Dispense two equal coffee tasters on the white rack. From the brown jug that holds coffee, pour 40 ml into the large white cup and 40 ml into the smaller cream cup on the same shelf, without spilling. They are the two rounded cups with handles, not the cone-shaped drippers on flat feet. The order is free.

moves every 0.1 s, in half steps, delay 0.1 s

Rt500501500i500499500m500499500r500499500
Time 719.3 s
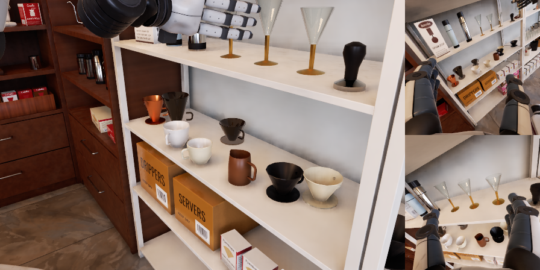C523 R507508414564507577573528437126t500425645i523574647m500574647r477574647e436437397 L329534505599508514510541409126t500576645i523426647m500426647r477426647e262456469

R501510506t500509500i500491500m500491500r500491500e512506513
R504528516500502500500t500512500i500488500m500488500r500488500e531518534
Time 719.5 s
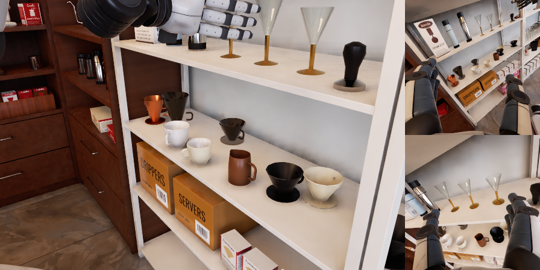C523 R507508414564507577573528437126t500426645i523573647m500573647r477573647e436437397 L329534505599508514510541409126t500576645i523426647m500426647r477426647e262456469

R508548527498506500500t500511499i500489499m500489499r500489499e547534554
R511564537498506498500t500508499i500491499m500491499r500491499e559548569
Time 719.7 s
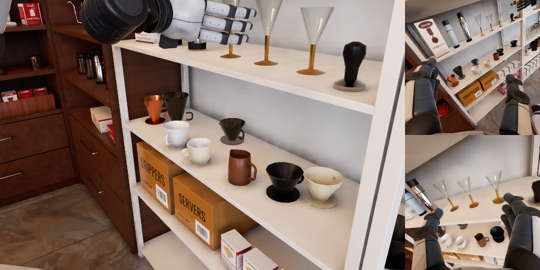C523 R508512417565507576572528436112t500434646i523563647m500563647r477563647e439439401 L329534505599508514510541409126t500576645i523426647m500426647r477426647e262456469

R510576543498508498500t500507500i500496500m500496500r500496500e566562570
R510588547498508498500t500500501e565562548
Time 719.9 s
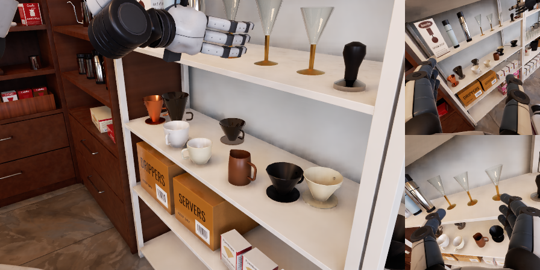C523 R509519421566508574571526434102t500438645i523558646m500558646r477558646e445444408 L329534505599508514510541409126t500576645i523426647m500426647r477426647e262456469

R510592549496510499500t500507502i500494501m500494501r500494501e559556523
R509592551496510501500t500501499i500498500m500498500r500498500e554554511
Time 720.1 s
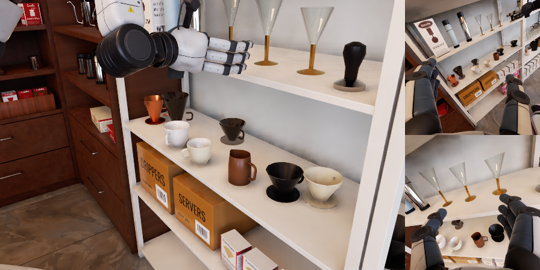C523 R510529426569508572568525432101t500439646i523558647m500558647r477558647e452450413 L329534505599508514510541409126t500576645i523426647m500426647r477426647e262456469

R503590552492510503500t500502499i500501500m500501500r500501500
R499590553490510503500t500508500i500496500m500496500r500496500
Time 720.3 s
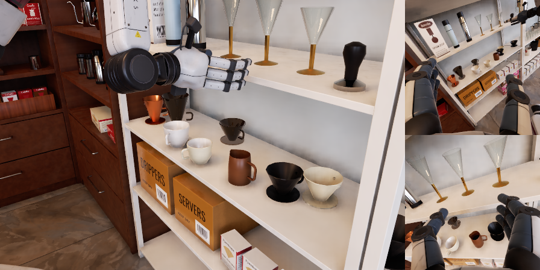C523 R511538432572509569566524429095t500442646i523555647m500555647r477555647e458456415 L329534505599508514510541409126t500576645i523426647m500426647r477426647e262456469

R495590553487510506500t500501500i500501500m500501500r500501500
R491592552485512508500t500505500i500497500m500497500r500497500
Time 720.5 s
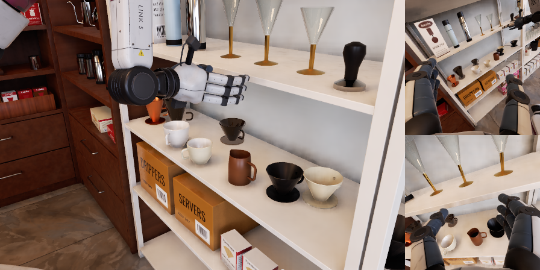C523 R511548437574512566563522425092t500444646i523554647m500554647r477554647e463462416 L329534505599508514510541409126t500576645i523426647m500426647r477426647e262456468

R487590552483512512500t500497499i500502500m500502500r500502500
R483590553481512512500
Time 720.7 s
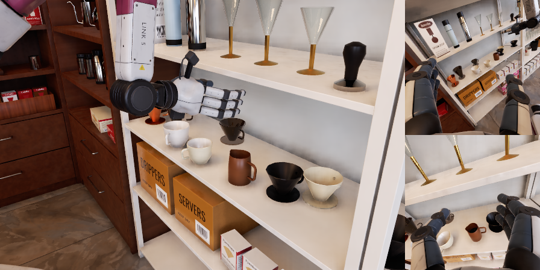C523 R509560444577520560557519420091t500445646i523554647m500554647r477554647e468470418 L329534505599508514510541409126t500576645i523426647m500426647r477426647e262456468

R478588551478512515500e509542537
R474588552476512517500e502538544
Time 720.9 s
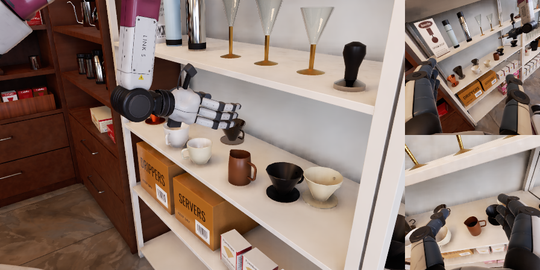C523 R508568448579526556554516417094t500443645i523555647m500555647r477555647e469472420 L329534505599508514510541409126t500576645i523426647m500426647r477426647e262456468

R473586554476512517500e498538545
R472586552476514517500e494542547
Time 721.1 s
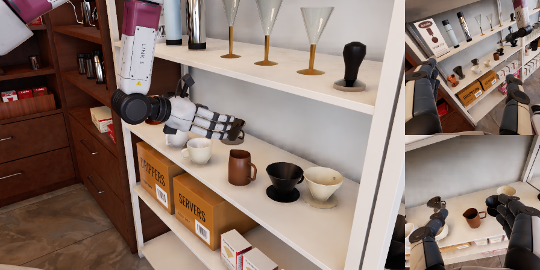C523 R505577453579535550549512413096t500442645i523556647m500556647r477556647e470477425 L329534505599508514510541409126t500576645i523426647m500426647r477426647e262456469

R476580548478512517500e488538550
R479572543480510515500
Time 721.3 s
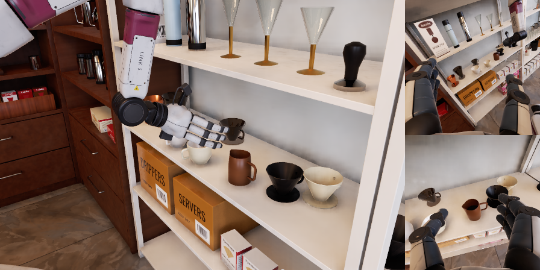C523 R502589460580545540542506410096t500442645i523556647m500556647r477556647e469484432 L329534505599508514510541409126t500576645i523426647m500426647r477426647e262456468

R481558537483508512500
R484544528487508510500
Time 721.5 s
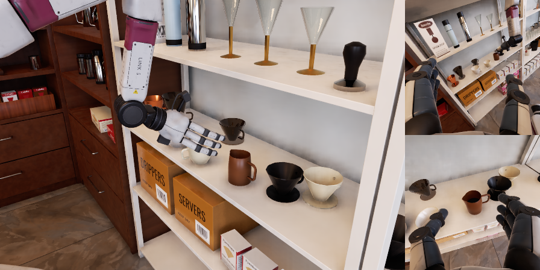C523 R500594463579550536540503408096t500442645i523556647m500556647r477556647e468486435 L329534505599508514510541409126t500576645i523426647m500426647r477426647e262456468

R490528517493504507500
hold
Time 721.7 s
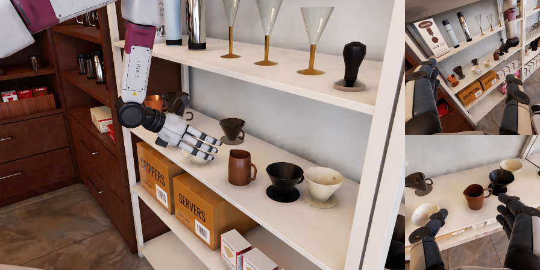C523 R499599466579553531537500407096t500442645i523556647m500556647r477556647e466489439 L329534505599508514510541409126t500576645i523426647m500426647r477426647e262456468

hold
hold
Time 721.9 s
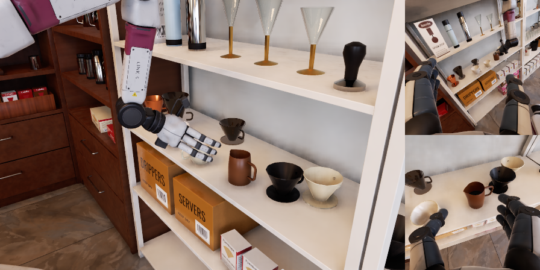C523 R498599466578554531537500407096t500442645i523556647m500556647r477556647e466490440 L329534505599508514510541409126t500576645i523426647m500426647r477426647e262456469

R502502500
R510514503501504496500
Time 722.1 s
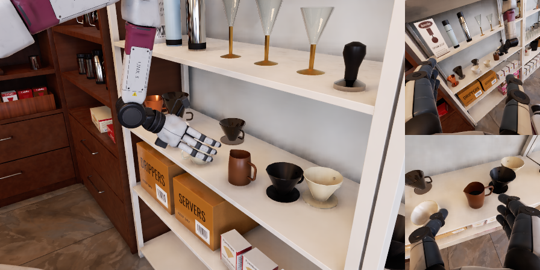C523 R499599466578554531537500407096t500442645i523556647m500556647r477556647e466490440 L329534505599508514510541409126t500576645i523426647m500426647r477426647e262456469

R521530505503506492500
R534546510502510488500
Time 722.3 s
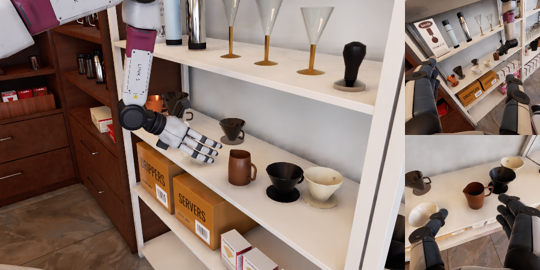C523 R500601466580552530536500407096t500442645i523556647m500556647r477556647e466491440 L329534505599508514510541409126t500576645i523426647m500426647r477426647e262456469

R542558513504512485500
R550566514506512483500
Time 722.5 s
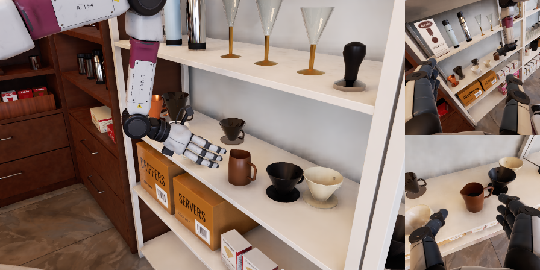C523 R504607467583548528532499405096t500442645i523556647m500556647r477556647e466498443 L329534505599508514510541409126t500576645i523426647m500426647r477426647e262456468

R557568517506512483500
R557558517504508487500
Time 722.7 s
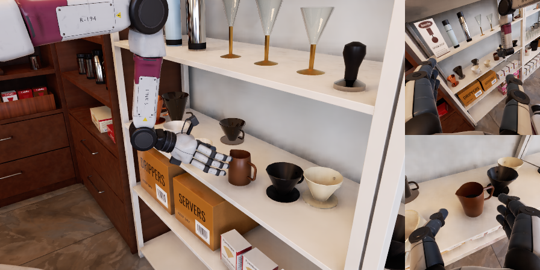C523 R511616469588540524526500403096t500442645i523556647m500556647r477556647e465513447 L329534505599508514510541409126t500576645i523426647m500426647r477426647e262456468

R552544513503504494500
R546530510
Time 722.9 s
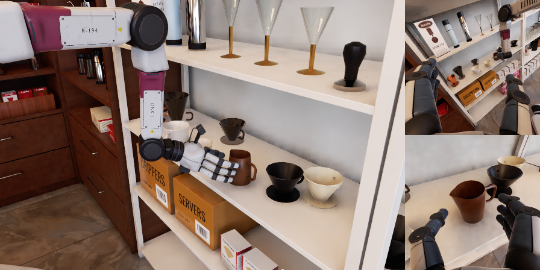C523 R517620471590537523524500403096t500442645i523556647m500556647r477556647e464520448 L329534505599508514510541409126t500576645i523426647m500426647r477426647e262456468

R539522509
R529516508
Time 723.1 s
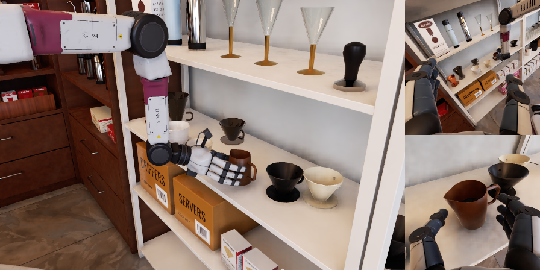C523 R521622472590537522524500403096t500442645i523556647m500556647r477556647e464521447 L329534505599508514510541409126t500576645i523426647m500426647r477426647e262456468

R519510506
R508504503
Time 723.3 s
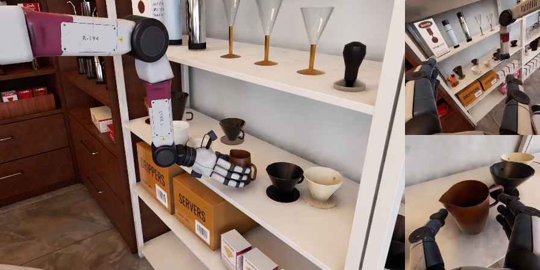C523 R523624473590537523524500403096t500442645i523556647m500556647r477556647e465524447 L329534505599508514510541409126t500576645i523426647m500426647r477426647e262456468

R502502500
hold
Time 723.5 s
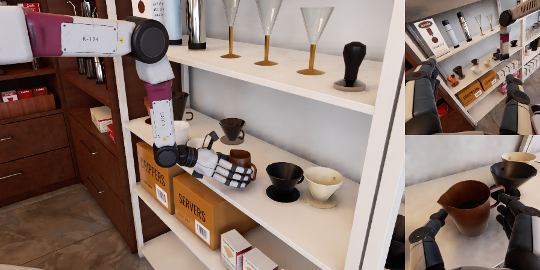C523 R524624473590538523524500403096t500442645i523556647m500556647r477556647e465524447 L329534505599508514510541409126t500576645i523426647m500426647r477426647e262456469

R500500500
Rt500506500i500497500m500497500r500497500
Rt500507500i500496500m500496500r500496500
hold
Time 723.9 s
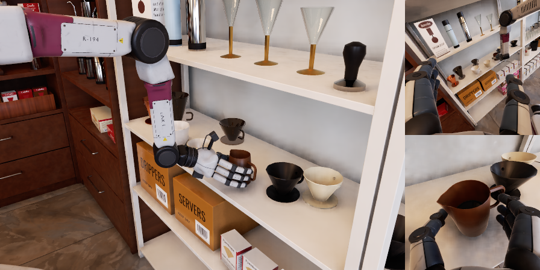C523 R524624473590538523524500403092t500444645i523554647m500554647r477554647e465524447 L329534505599508514510541409126t500576645i523426647m500426647r477426647e262456469

Rt500503500i500496500m500496500r500496500
Ri500496500m500496500r500496500
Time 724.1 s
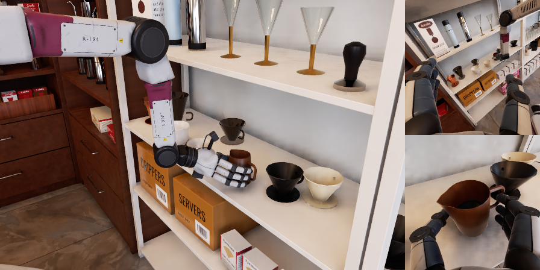C523 R524624473590538523524500403087t500448645i523552647m500552647r477552647e465524447 L329534505599508514510541409126t500576645i523426647m500426647r477426647e262456469

Rt500501500i500496500m500496500r500496500
Rt500502500i500496500m500496500r500496500
Rt500503500i500496500m500496500r500496500
Rt500504500i500496500m500496500r500496500
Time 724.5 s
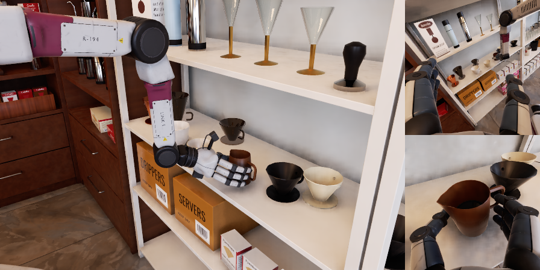C523 R524624473590538523524500403080t500449645i523547647m500547647r477547647e465524447 L329534505599508514510541409126t500576645i523426647m500426647r477426647e262456469

Ri500496500m500496500r500496500
Rt500504500i500496500m500496500r500496500
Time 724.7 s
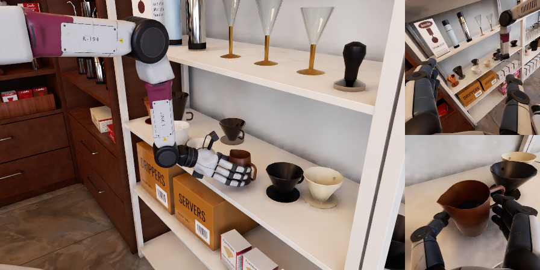C523 R524624473590538523524500403077t500451645i523545647m500545647r477545647e465524447 L329534505599508514510541409126t500576645i523426647m500426647r477426647e262456469

Ri500495500m500495500r500495500
Rt500504500i500495500m500495500r500495500
Ri500495500m500495500r500495500
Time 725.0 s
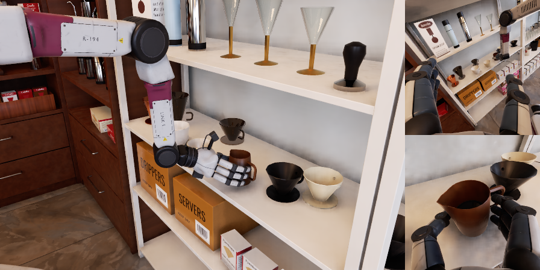C523 R524624473590538523524500403072t500453645i523542647m500542647r477542647e465524447 L329534505599508514510541409126t500576645i523426647m500426647r477426647e262456469

Rt500505500i500495500m500495500r500495500
Rt500505500i500495500m500495500r500495500
